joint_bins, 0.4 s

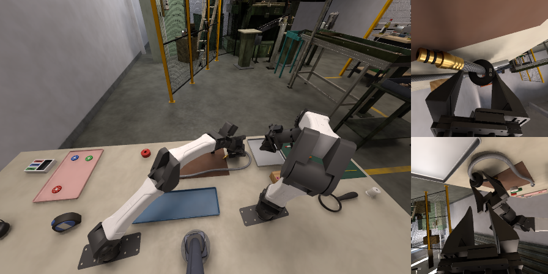R joints -44 -12 118 72 38 -90, 296 -380 958, 56 55 -62, -71 70 -3, 34. L joints 59 69 32 31 68 -50, 378 -302 845, 3 -78 -63, 87 -29 40, 61. Camera -81 -17 1468, 69 -15 -71, -21 -98 0

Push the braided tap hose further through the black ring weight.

128 128 128 128 128 128 115 128 117 128 155 124 120 206
